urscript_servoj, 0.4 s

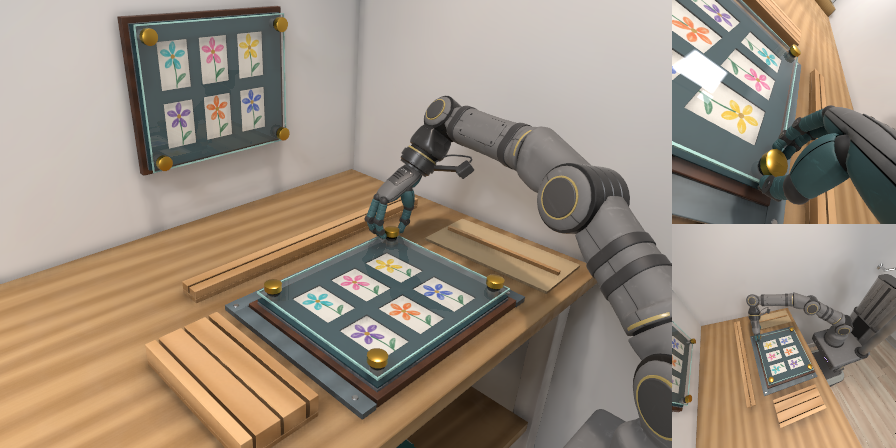R joints 28 54 16 40 24 88 -92, 581 -99 51, 0 0 -100, 30 95 0, 27, tips 13 19 104, 20 59 105, 6 60 105. Torso joints 421. Base. Camera 12 585 511, 64 -62 -45, -68 -73 2
servoj([0.4960, 0.9396, 0.2870, 0.6954, 0.4155, 1.5411, -1.6085])
rq_move(168)
set_thumb([0.013, 0.019, 0.104])
set_index([0.020, 0.059, 0.105])
set_middle([0.006, 0.060, 0.105])
set_torso([0.421])
set_base([0.000, 0.000, 0.0000])

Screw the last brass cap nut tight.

servoj([0.4982, 0.9387, 0.2874, 0.7010, 0.4168, 1.5396, -1.6074])
rq_move(186)
set_thumb([0.013, 0.023, 0.104])
set_index([0.020, 0.056, 0.105])
set_middle([0.006, 0.056, 0.105])
